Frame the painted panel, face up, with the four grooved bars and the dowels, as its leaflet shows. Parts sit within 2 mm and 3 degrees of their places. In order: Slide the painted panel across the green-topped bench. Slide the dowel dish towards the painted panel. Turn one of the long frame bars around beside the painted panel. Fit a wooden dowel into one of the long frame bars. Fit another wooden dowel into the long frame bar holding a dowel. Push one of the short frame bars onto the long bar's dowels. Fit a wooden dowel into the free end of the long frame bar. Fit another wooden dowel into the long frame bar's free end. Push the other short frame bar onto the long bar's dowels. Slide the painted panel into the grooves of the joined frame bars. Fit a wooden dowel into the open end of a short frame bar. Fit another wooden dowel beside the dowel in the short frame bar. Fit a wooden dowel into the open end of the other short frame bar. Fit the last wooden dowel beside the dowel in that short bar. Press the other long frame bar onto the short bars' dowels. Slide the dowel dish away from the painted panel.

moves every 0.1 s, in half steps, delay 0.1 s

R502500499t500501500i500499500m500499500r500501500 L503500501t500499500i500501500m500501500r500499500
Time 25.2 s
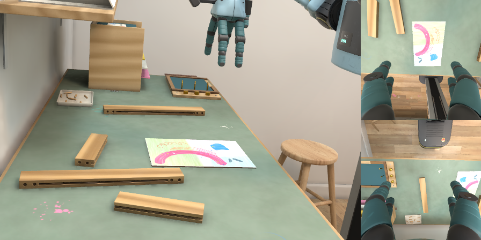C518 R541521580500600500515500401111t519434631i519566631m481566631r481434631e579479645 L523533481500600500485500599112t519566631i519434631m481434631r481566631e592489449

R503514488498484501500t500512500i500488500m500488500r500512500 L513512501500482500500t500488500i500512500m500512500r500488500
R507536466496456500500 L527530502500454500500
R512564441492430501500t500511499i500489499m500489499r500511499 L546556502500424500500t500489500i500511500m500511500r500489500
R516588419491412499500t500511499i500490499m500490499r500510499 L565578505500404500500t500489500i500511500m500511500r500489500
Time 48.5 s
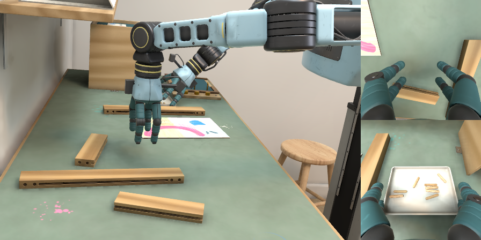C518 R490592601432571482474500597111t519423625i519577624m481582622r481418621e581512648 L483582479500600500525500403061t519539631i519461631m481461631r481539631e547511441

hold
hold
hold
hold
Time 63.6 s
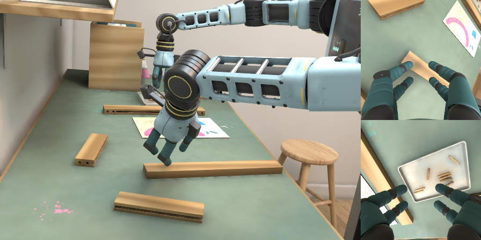C518 R489585592505600493512506599043t519471614i519531616m481531616r481469616e562514603 L497580450490580559566461564027t519521631i519478631m481477631r481525631e570523382

Rt500509498i500492496m500492496r500508496 L475550487541552571500t500495500i500504500m500505500r500496500
R502510506t500508499i500491498m500491498r500509498 L482544499530534555500t500495500i500504500m500505500r500496500
Ri500494499 L491530508t500495500i500504500m500505500r500496500
Rt500504497i500492496m500492496r500508496 L496518511t500495500i500504500m500505500r500496500
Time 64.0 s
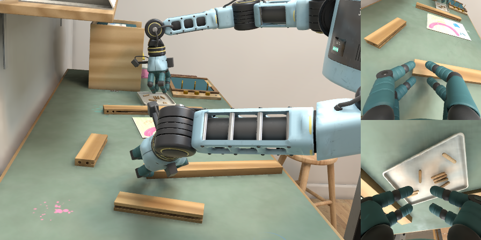C518 R489590595518598496518501598023t519481609i519521610m481521610r481479610e554516597 L492587447486558580593481530017t519515631i519482631m481483631r481520631e572536386

R503500501500500500500t500501500i500497500m500497500r500503500 L499514509502504506500i500504500m500505500r500496500
Rt500504498i500493496m500494496r500506496 L500510504i500504500m500504500r500496500
Rt500499501i500500501m500500501r500500501 Li500504500m500500499r500496501
Rt500499501m500501501r500499501 L502502499m500499500r500496501
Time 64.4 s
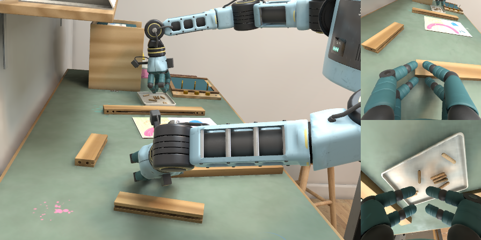C518 R489590596518598496518500598013t519485608i519515608m481515608r481485608e554516596 L491590448485554583596486526007t519510631i519487631m481488631r481515631e572539389

Lr500496500
Lt500496498i500504498m500506498r500496498
Lt500492497i500511495m500513495r500490495
Lt500489495i500516492m500518492r500485492
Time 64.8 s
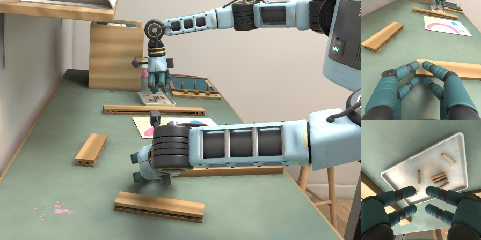C518 R489590596518598496518500598015t519484609i519515609m481516609r481485609e554517596 L491590448485554583596486526003t519509631i519490630m481489631r481511631e572539389

Li500513494r500488494
R504496498 Lt500504502i500496503m500494503r500503503
Lt500505502
Li500496502r500503502
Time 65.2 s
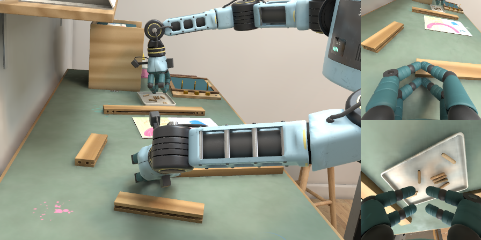C518 R489590596518598496518500598015t519484609i519516609m481516609r481484609e554517596 L491590448485554583596486526000t519506629i519493629m481495629r481508629e572539389

hold
Li500499500r500501500
Lr500499500
Lm500497501r500499500
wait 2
R503514497 Lm500497501
R504526494
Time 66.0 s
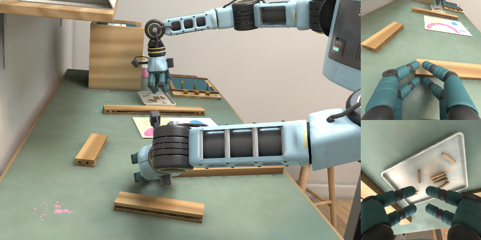C518 R489590596518598496518500598015t519484609i519516609m481516609r481484609e554516597 L491590448485554583596486526004t519510631i519490631m481491631r481510631e572539389

R504534494 Lm500497501
R502532495
R503528497
R503524497 Lm500496501
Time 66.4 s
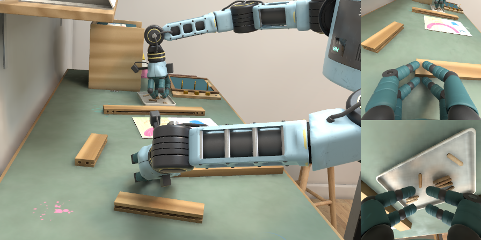C518 R490595595519598496518500598015t519484609i519516609m481516609r481484609e553518595 L491590448485554583596486526004t519510631i519490631m481491631r481510631e572539389

hold
R502506499502500499500
hold
hold
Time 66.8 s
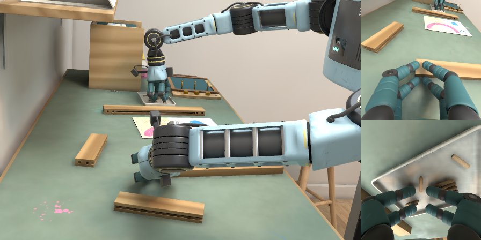C518 R490597595519598496518500598015t519484609i519516609m481516609r481484609e553520595 L491590448485554583596486526004t519510631i519490631m481490631r481510631e572539389

R502500499500500500500
hold
Rt500505500i500495500m500495500r500505500
Lm500497502
Rt500505500m500495500r500505500
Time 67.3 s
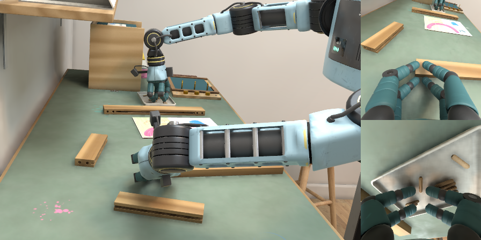C518 R490597595519598497518500598014t519484609i519515609m481516609r481484609e552520594 L491590448485554583596486526004t519510631i519490631m481490631r481510631e572539389

Rt500505500i500495500m500495500r500505500
Ri500495500m500495500r500505500 Lm500497501
Rt500504500m500495500r500505500
Rt500504500i500496500m500495500r500504500
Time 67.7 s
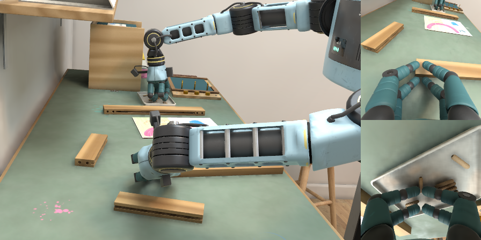C518 R490598595519598497518500598000t519492608i519509609m481509609r481491609e552520594 L491590448485554583596486526004t519510631i519490631m481490631r481510631e572539389

Rt500501499i500497498m500497498r500503498
Ri500497497m500498497r500502497
Rt500503498i500495497m500496497r500504497
hold
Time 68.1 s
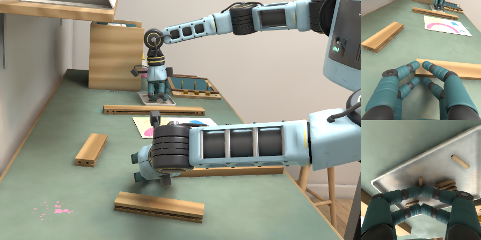C518 R490597595519598497518500598000t519493608i519507608m481506609r481494609e552520594 L491590448485554583596486526004t519510631i519490631m481490631r481510631e572539389

Ri500496499r500504498
Ri500495497m500496497r500505497
Rm500495497
Rt500504497i500494496m500494496r500506496
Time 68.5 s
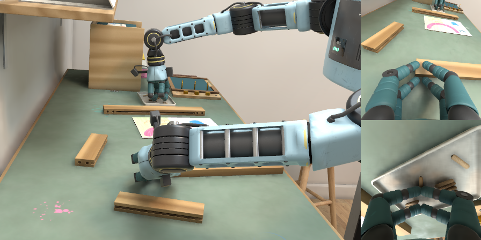C518 R490597595519598497518500598000t519494609i519507609m481506609r481494609e552520594 L491590448485554583596486526004t519510631i519490631m481490631r481510631e572539389

hold
Rt500505497i500493495m500494495r500507495
R502496499
R502490499t500505496i500492494m500492494r500508494
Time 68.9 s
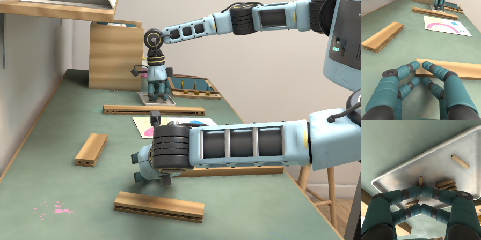C518 R490597595519598497518500598000t519494608i519507609m481506608r481494608e552520594 L491590448485554583596486526004t519510631i519490631m481490631r481510631e572539389

R502480499t500506496i500491494 Lm500498501
R503468497500498500500t500505496
R501458476499484503500t500504498i500494496m500495497r500505497
R500450448497466508500r500505496e511472515 Lm500497501
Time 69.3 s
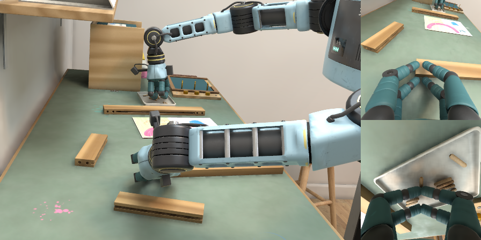C518 R490595595519598497518500598000t519494608i519507609m481505608r481495608e553519595 L491590448485554583596486526004t519510631i519490631m481490631r481510631e572539389

R497452408497442512500m500495496
R497458371496424517500t500504497i500493494m500494495
R496468343496414517500t500505496i500491493m500493494r500507494
R494476329498414516500t500506496i500490492m500491494r500509494
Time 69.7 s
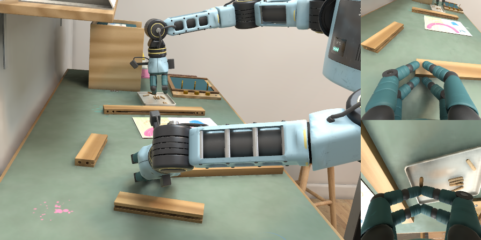C518 R489588584514599500493501600000t519494609i519507609m481506609r481494609e555515597 L491590448485554583596486526004t519510631i519490631m481490631r481510631e572539389

R494484322499418513500t500506495i500489490m500490492r500510492
R493490320501422513500t500507494i500487489m500489491r500511491
R495494320501426513500t500508493i500486488m500488490r500512490e444500430
R495498320503430512500t500508494e440502415
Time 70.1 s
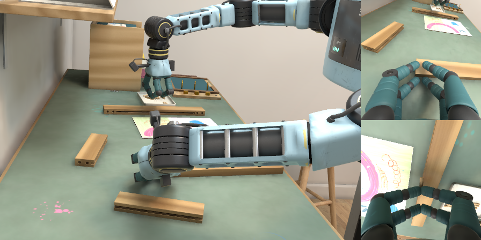C518 R487585557505600504450499586000t519494609i519507609m481505608r481495608e550514592 L491590448485554583596486526004t519510631i519490631m481490631r481510631e572539389

R495502321505430511500e438504400
R495506321506432508500e441506388
R495510321508430509500
R495512321508430509500
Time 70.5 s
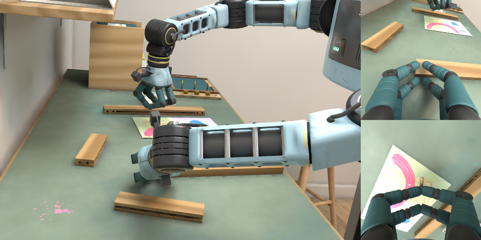C518 R486586529497600507421493561000t519495608i519507610m481505608r481495608e540515578 L491590448485554583596486526004t519510631i519490631m481490631r481510631e572539389

R496516323511426511500
R497520325513424510500
R498524338515424509500
R500526352517426508500
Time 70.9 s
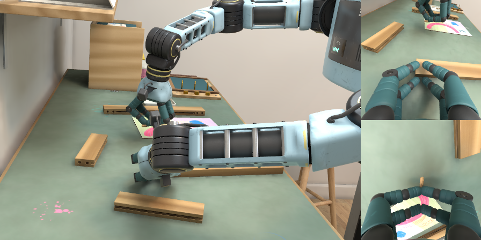C518 R484588501489599511404487526000t519495608i519507610m481505608r481495608e534516556 L491590448485554583596486526004t519510631i519490631m481490631r481510631e572539389

R500528378516430506500
R501530402516438506500
R502532428511454504500
R503532446
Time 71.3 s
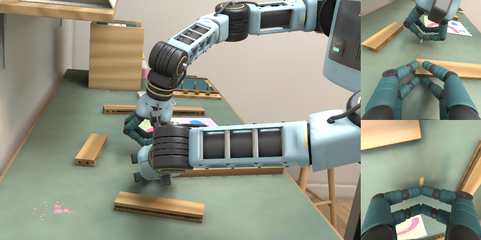C518 R484592480482597514402484486000t519495608i519507610m481505608r481495608e535519535 L491590448485554583596486526004t519510631i519490631m481490631r481510631e572539389

R502528469
R502522484t500507495m500489491r500511491
Rt500504498i500490492m500493495r500507495
Rt500503499i500492494m500495497r500505497
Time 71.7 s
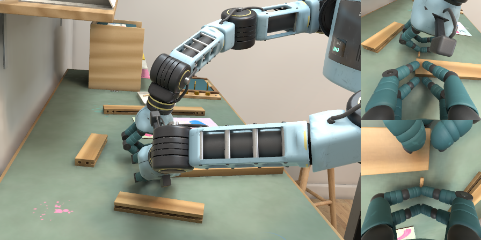C518 R484597473479597514405483475000t519495608i519507610m481505608r481495608e538522525 L491590448485554583596486526004t519510631i519490631m481490631r481510631e572539389

R502502504i500492493 Lm500498500
Rm500494496r500506496
Rt500504497i500491492m500493494r500507494
Rt500505496i500490491m500491493r500509493
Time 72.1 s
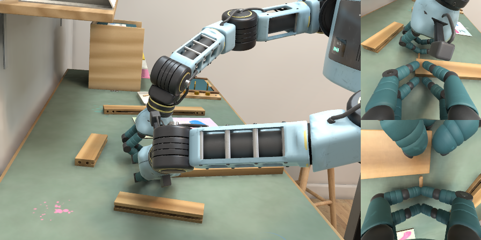C518 R484598472479597514405483475000t519494609i519507609m481506609r481494609e538522525 L491590448485554583596486526004t519510631i519490631m481489631r481510631e572539389

Rt500507495i500489490m500490492r500510492
Rt500508494i500488490m500489491r500511491 Lm500499501
Ri500487489m500488490r500512490
hold
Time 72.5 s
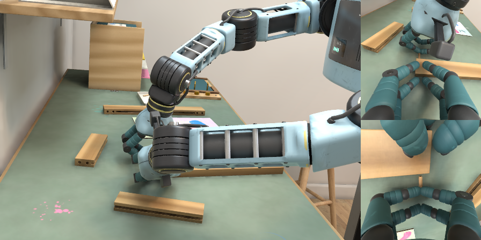C518 R484598472479597514405483475000t519494609i519506609m481505609r481495609e538522525 L491590448485554583596486526004t519510631i519490631m481490631r481510631e572539389

hold
Rt500508493 L503496501
L504492498
L504490500
L505492502m500500501
L504498505m500501500
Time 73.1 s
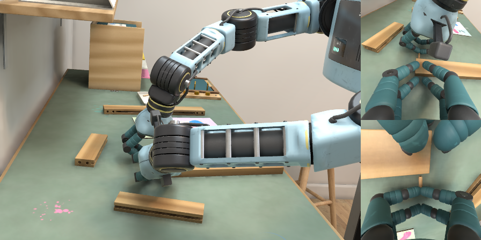C518 R484598472479597514405483475000t519494609i519506608m481505609r481495609e538522525 L491589448485554583596486526004t519510631i519490631m481489632r481510631e572539388

L504504505
L502506506m500501499
hold
L502502504
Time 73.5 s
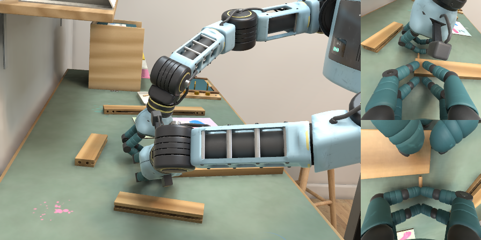C518 R484598472479597514405483475000t519494609i519506608m481505609r481495609e538522525 L492590448485554583596486526004t519510631i519490631m481490631r481510631e572539388

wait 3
R503494501
R506488498 L502500504
R506488493501500502500t500508494i500489491m500490491r500510491
R509490490t500505497i500492495m500494495r500506495
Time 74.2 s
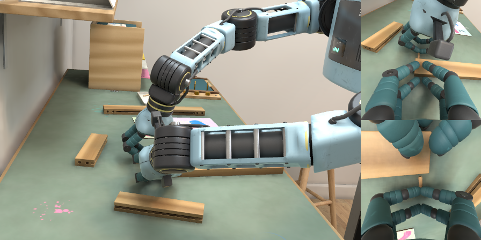C518 R484597472479597514405483475000t519494609i519506609m481505609r481495609e538522525 L491590448485554583596486526004t519510631i519490631m481491631r481510631e572539388

R508496488t500504497i499494496m500495496r500505496 Lm500499501
R506498489
R505500491
R505498491
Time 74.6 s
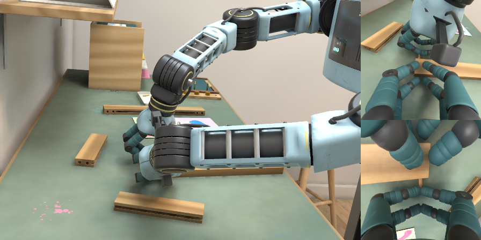C518 R485597470478597514405482475000t519494609i519506609m481506609r481494609e538522524 L491590448485554583596486526004t519510631i519490631m481491631r481510631e572539388

R505498491
R505498491 Lm500498501
Rt500505496i499493495m500493495r500507495
R505500496m500494495r500506495
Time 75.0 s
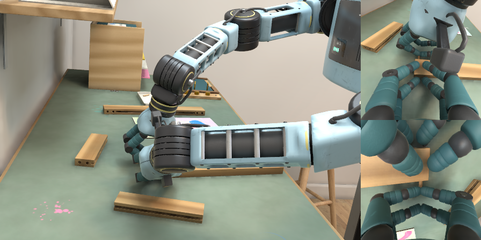C518 R485596468478597514405482475000t519494609i519506609m481506609r481494609e539522522 L492590448485554583596486526004t519510631i519490631m481491631r481510631e572539388

Rt500506496i499492494m500493494r500508494
R504500498t500507495i499491493m500491493r500509493 Lr500501500
Rt500507494i499490492m500490492r500510492
Rt500508493i499488490m500489491r500511491
Rt500509493i499487490m500488490r500512490
Lm500497501
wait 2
Rt500505496i500493495m500494495r500506495
Rt500500499i500500499m500500499r500499500
Rt500498500i500502500m500502500r500498500
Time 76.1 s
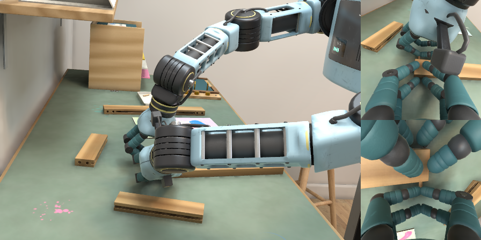C518 R485596468478597514405482475000t519494609i519506609m481505608r481495608e539522521 L492590448485554583596486526004t519510631i519490631m481491631r481510631e572539388

Rt500495500i500505500m500504500r500496500
Rt500490501i500509501m500509500r500491500 Lm500497501
Rt500492500i500508500
Lm500496501
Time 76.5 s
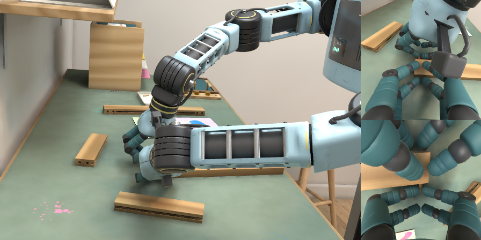C518 R486597468478597514405482475002t519490609i519509609m481508609r481492609e540522521 L492590448485554583596486526004t519510631i519490631m481491631r481510631e572539388

hold
Ri500501500
Rm500501500
R500498511
R496498526
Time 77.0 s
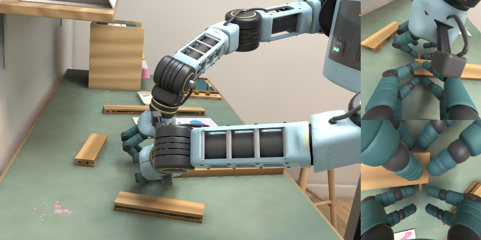C518 R485597468478597514405482475016t519484609i519516609m481516609r481484609e540522521 L492590448485554583596486526004t519510631i519490631m481490631r481510631e572539388

R488498533496498502500 Lm500497502
R483502527490496507500
R478504516484496513500
R476506504481494517500
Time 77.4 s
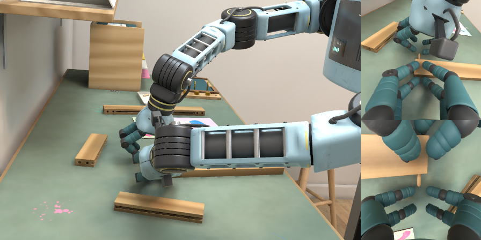C518 R484596471477597513405481474016t519484609i519516609m481516609r481484609e538522526 L492590448485554583596486526004t519510631i519490631m481490631r481510631e572539388

R473508498477494518500
R474508496477492518500
R481508495480494515500 L502500504
R490504491487496510500 L501500506
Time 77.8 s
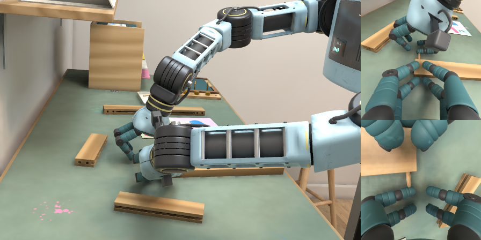C518 R479598471467594500409468474015t519484609i519516609m481516609r481484609e536522532 L492590448485554583596486526004t519510631i519490631m481490631r481510631e572539388

R497502488 Lm500496501
R502502484 L499500507
R506502482 L499500509
R508500479t500499501
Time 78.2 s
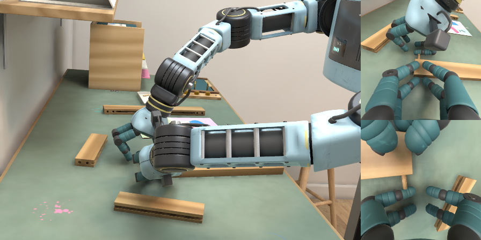C518 R478598469464593496410464474015t519484608i519516609m481516609r481484609e535522534 L491590448485554583596486526004t519510631i519490631m481490631r481510631e572539388

R510500478t500499502 L499500513
R511500476
R510500478 L498500516m500497502
Rt500498502 Lr500500501
